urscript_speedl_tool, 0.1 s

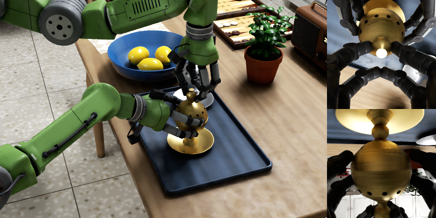R 50 664 898, 74 50 44, -51 0 86, 70, tips 19 -43 147, 18 43 147, -18 44 146, -18 -44 146. L 75 598 917, 0 100 0, -66 0 75, 20, tips 19 17 146, 18 -18 146, -18 -6 142, -18 5 141. Camera 754, -1 58 82, 100 1 0

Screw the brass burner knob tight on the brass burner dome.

speedl(in_tool([0.000, 0.000, 0.000, 0.00, 0.00, 0.00]), a=5) # right
rq_move(113) # right
set_thumb([0.000, 0.000, 0.000]) # right
set_index([0.000, 0.000, 0.000]) # right
set_middle([0.000, 0.000, 0.000]) # right
set_ring([0.000, 0.000, 0.000]) # right
speedl(in_tool([0.003, -0.042, -0.001, -0.01, 0.01, 2.12]), a=5) # left
rq_move(245) # left
set_thumb([0.000, 0.000, 0.000]) # left
set_index([0.000, -0.016, 0.006]) # left
set_middle([0.000, -0.016, 0.008]) # left
set_ring([0.000, 0.015, 0.008]) # left
